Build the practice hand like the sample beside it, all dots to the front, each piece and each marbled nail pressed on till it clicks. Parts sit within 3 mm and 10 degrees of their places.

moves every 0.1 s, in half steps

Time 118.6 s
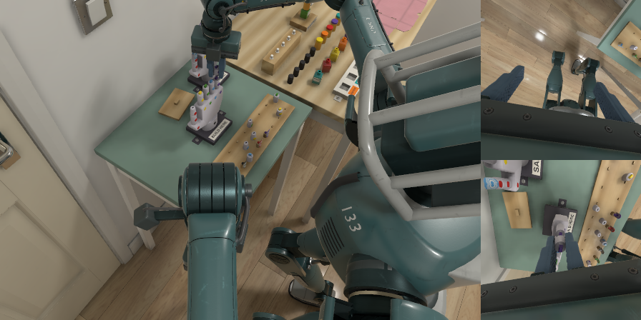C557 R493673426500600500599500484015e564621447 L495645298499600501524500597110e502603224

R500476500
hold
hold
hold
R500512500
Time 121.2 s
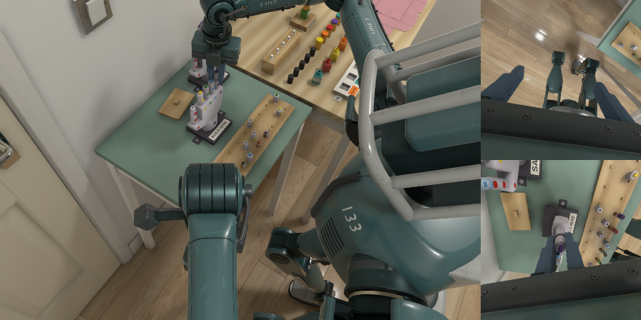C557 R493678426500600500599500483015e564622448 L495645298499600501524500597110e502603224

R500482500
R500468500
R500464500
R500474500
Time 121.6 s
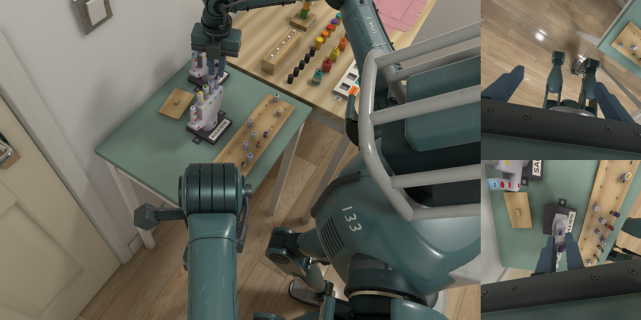C557 R493671426500600500599500483015e564621447 L495645298499600501524500597110e502603224

hold
hold
hold
R500512500
R498522499
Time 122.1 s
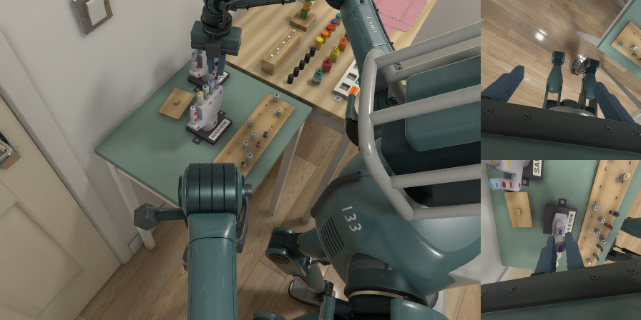C557 R493672426500600500599500483015e564621447 L495645298499600500524500597110e502603224

R500528500
R500526500
R500520500
R500516500
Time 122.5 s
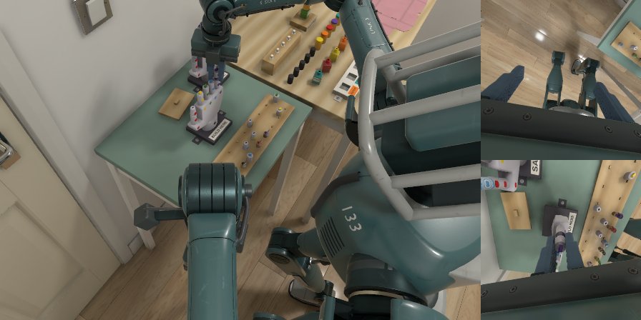C557 R493677426500600500599500483015e564622448 L495645298499600500524500597110e502603224

R500514500
R500514500
R500522500
R500534500
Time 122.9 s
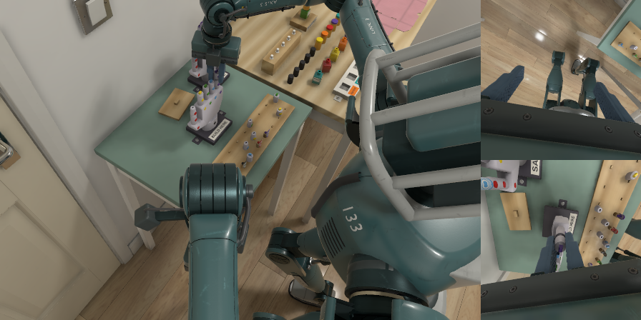C557 R493678426499600501599501483015e564623448 L495645298499600501524500597110e502603224

R500542500
R500550500
R502552501
R502550501e499510502
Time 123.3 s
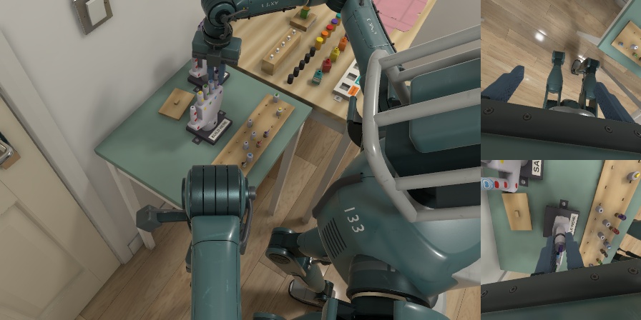C557 R493678426498600502599502483015e564623448 L496645298499600501524500597110e502603224

R500538500e498502499
R500524500
R500514500
R501506498
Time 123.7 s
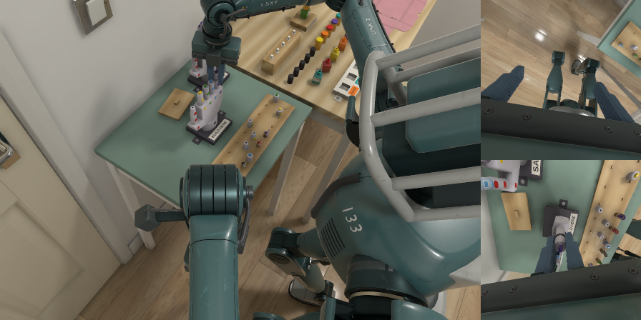C557 R492678426499600501599501483015e564622447 L495645298499600501524500597110e502603224

R501504498
hold
hold
R500494500
R500482500
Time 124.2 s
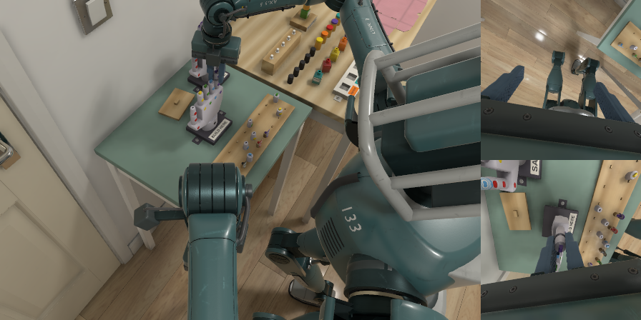C557 R493677426500600500599500483015e564622447 L495645298499600501524500597110e502603224

R500468500
R500464500
R500476500
R500490500
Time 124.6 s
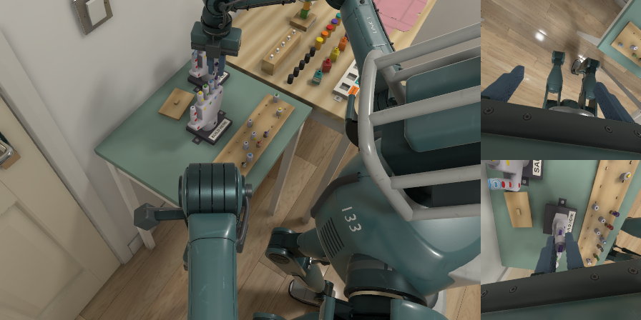C557 R493671426500600500599500483015e564620447 L495645298499600501524500597110e502603224

hold
hold
R499512502
R499522502
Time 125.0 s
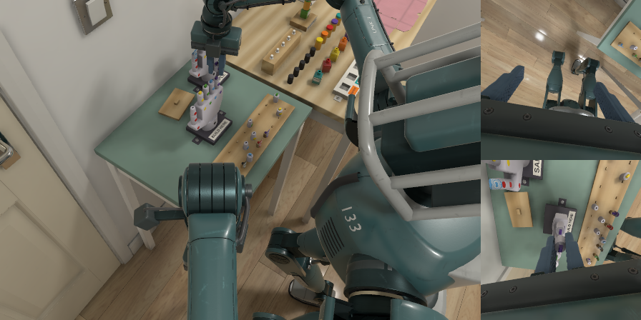C557 R493672426500600500599500483015e564621447 L495645298499600501524500597110e502603225

R501528503
R502526501
R500520500
R500514500
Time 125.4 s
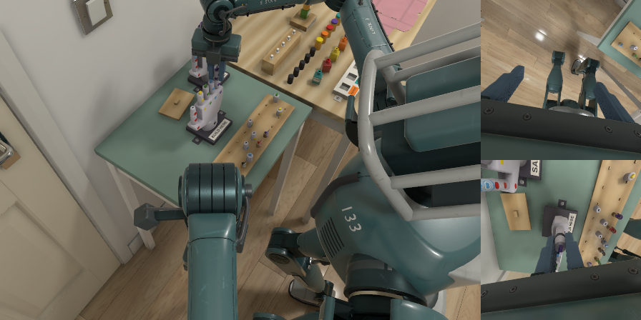C557 R493677427500600500599500483015e564622447 L495645298499600500524500597110e502603224

R500512500
R500514500
R500522500
R500534500
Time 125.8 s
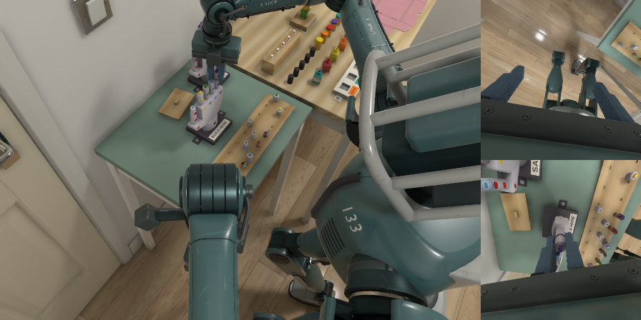C557 R493678427499600500599501483015e564623448 L495645298499600501524500597110e502603225

R500542500
R502550501
R502552501
R502550501
